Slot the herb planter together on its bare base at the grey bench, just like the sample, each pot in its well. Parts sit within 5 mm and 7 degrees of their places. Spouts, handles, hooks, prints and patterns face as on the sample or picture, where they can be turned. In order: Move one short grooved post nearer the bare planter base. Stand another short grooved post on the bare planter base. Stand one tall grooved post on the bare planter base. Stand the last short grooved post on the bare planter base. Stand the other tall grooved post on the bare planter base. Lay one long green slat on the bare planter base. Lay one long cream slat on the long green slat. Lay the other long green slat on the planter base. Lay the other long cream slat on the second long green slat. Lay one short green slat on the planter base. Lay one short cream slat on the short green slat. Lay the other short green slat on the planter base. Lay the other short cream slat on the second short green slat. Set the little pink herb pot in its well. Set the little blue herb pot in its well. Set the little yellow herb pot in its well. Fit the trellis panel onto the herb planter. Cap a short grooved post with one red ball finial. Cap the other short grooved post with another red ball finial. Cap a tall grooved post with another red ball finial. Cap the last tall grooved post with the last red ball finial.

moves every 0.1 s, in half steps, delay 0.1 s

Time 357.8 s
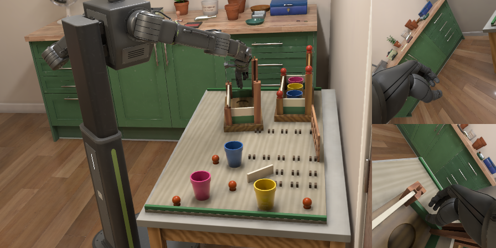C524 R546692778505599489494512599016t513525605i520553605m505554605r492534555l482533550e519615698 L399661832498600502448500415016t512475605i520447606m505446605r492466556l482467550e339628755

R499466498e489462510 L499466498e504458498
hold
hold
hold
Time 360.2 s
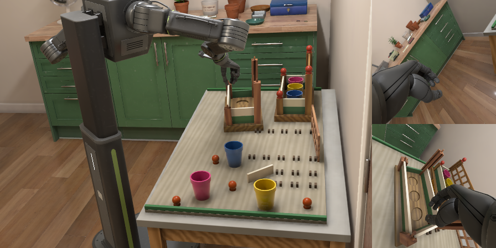C524 R530666716498600492579506561018t512524605i520554605m506555605r492534555l482533550e531594639 L399657832498600502448500415016t512475605i520447606m505446605r492466556l482467550e340623755

R496496383499548498500
R498498382497546499500
R500500381497546499500
R503504382497546499500
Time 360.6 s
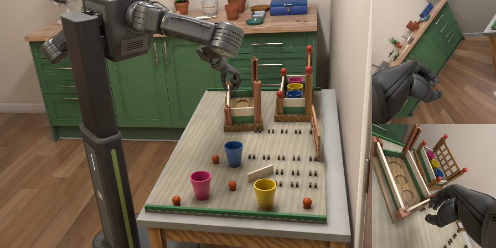C524 R529665696497600493593506536018t512524605i520554605m506555605r492534555l482533550e525593623 L399657832498600502448500415016t512475605i520447606m505446605r492466556l482467550e340623755

R503506382499548498500
R503508384498546496500
R506510385497546497500
R507514387497546499500
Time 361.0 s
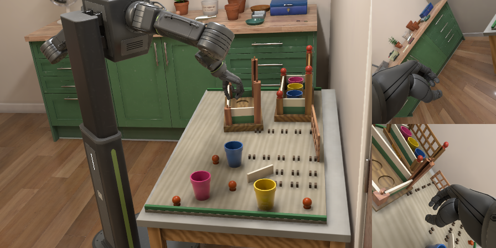C524 R530667673496600493600504504018t512524605i520554605m506555605r492534555l482533550e513588606 L399657832498600502448500415016t512475605i520447606m505446605r492466556l482467550e340623755

R510516388497546499500
R510520388499546498500
R512522389497546497500
R515526389497546497500
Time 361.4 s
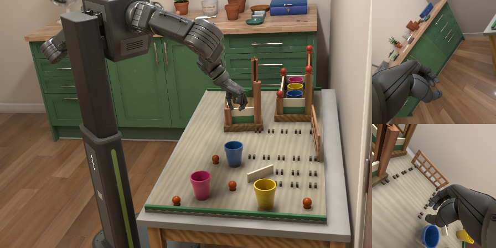C524 R532669655495600494598504479018t512524605i520554605m506555605r492534555l482533550e506584600 L399657832498600502448500415016t512475605i520447606m505446605r492466556l482467550e340623755

R516530391497546499500
R519534394497546499500
R520538396497546499500
R524544399497546497500
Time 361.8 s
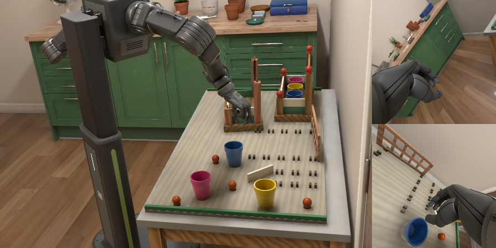C524 R535676633494600494586503449018t512524605i520554605m506555605r492534555l482533550e500580595 L399657832498600502448500415016t512475605i520447606m505446605r492466556l482467550e340623755

R528550403497546499500 L500500500
R531558411497546499500
R535564418497546499500
R539570427497546499500
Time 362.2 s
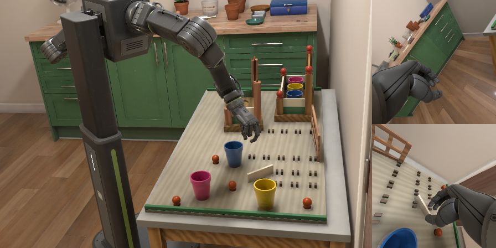C524 R540686617493600495568502427018t512524605i520554605m506555605r492534555l482533550e503583597 L399657832498600502448501415016t512475605i520447606m505446605r492466556l482467550e340623755

R539574438497544499500
R535566453497536499500e546542543
R527552468497528499500
R519528484
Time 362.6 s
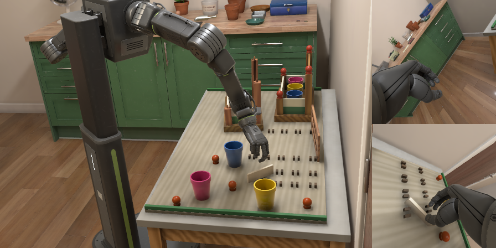C524 R547699607492600496549501413018t512524605i520554605m506555605r492534555l482533550e510590604 L399657832498600502448500415016t512475605i520447606m505446605r492466556l482467550e340623755

R506510495497508499500
hold
hold
hold
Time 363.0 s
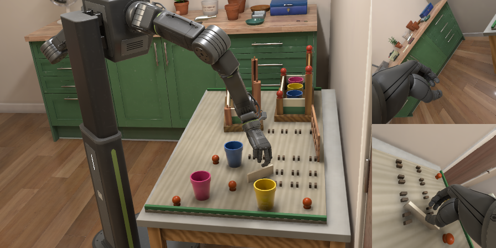C524 R548700606492600495546499411018t512524605i520554605m506555605r492534555l482533550e511591605 L399657832498600502448500415016t512475605i520447606m505446605r492466556l482467550e340623755

R500500500
hold
R500506500
R499520503502498499500
R502532504
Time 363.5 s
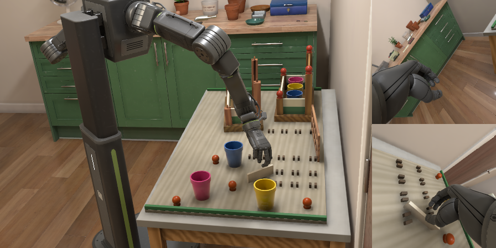C524 R548701606492600496546500411018t512524605i520554605m506555605r492534555l482533550e512592606 L399657832498600502448500415016t512475605i520447606m505446605r492466556l482467550e340623755

R501540502
R501540502
R498534501
R498522501
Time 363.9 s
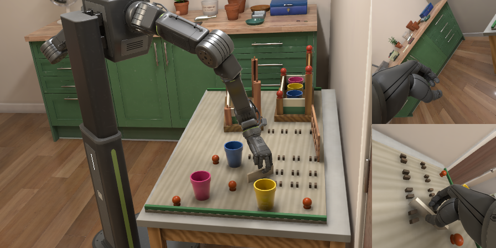C524 R548708606493600496547500412018t512524605i520554605m506555605r492534555l482533550e514597610 L399657832498600502448500415016t512475605i520447606m505446605r492466556l482467550e340623755

hold
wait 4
R501500502
hold
hold
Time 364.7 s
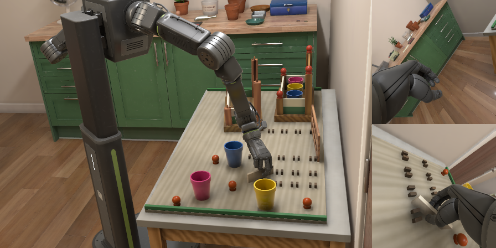C524 R548710607493600496547500412018t512524605i520554605m506555605r492534555l482533550e515598611 L399657832498600502448500415016t512475605i520447606m505446605r492466556l482467550e340623755

R499500503
hold
hold
hold
Rt501507500i498491500m498491501
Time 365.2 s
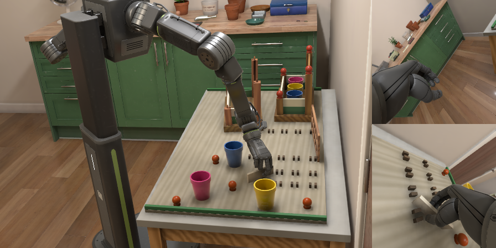C524 R548710607493600496547500412018t512524605i520554605m506555605r492534555l482533550e515598611 L399657832498600502448500415016t512475605i520447606m505446605r492466556l482467550e340623755

hold
Ri498491499m498493500
hold
Rt500504499i499493497m500497498
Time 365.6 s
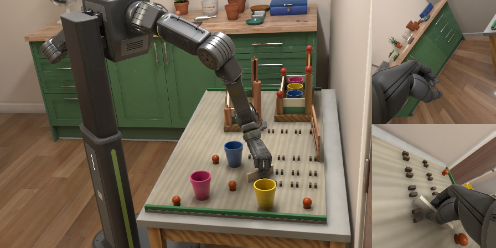C524 R548710607493600496547500412006t513529605i518547605m504547606r492534555l482533550e515598611 L399657832498600502448500415016t512475605i520447606m505446605r492466556l482467550e340623755

Rt500506499i499491497m500496498
Rt500508498i499489496m500495498
Rt500510497i499488495
Rt501513495
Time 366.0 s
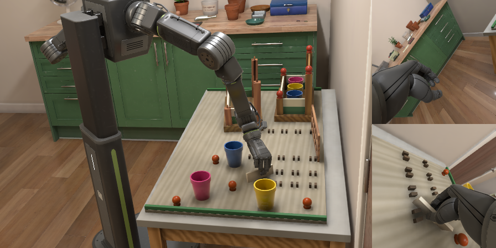C524 R548710607493600496547500412004t513528605i517544605m503545605r492534555l482533550e515598611 L399657832498600502448500415016t512475605i520447606m505446605r492466556l482467550e340623755

Rt501516494i500489494m501499500
hold
hold
R498478501
